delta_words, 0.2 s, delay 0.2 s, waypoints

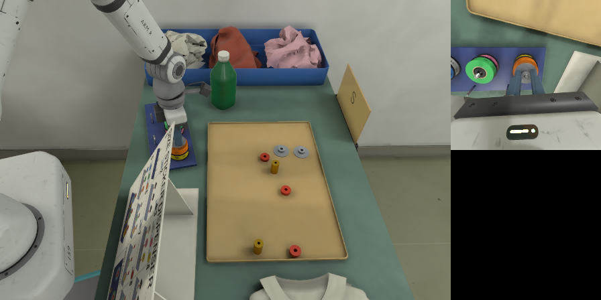R -124 647 616, 2 100 -5, 33 -6 -94, 18. Base. Camera 720, 1 75 66, 100 -1 0

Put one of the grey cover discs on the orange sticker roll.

R down 6 near 1 tipaway 3 tipleft 1 close 4 B500500500
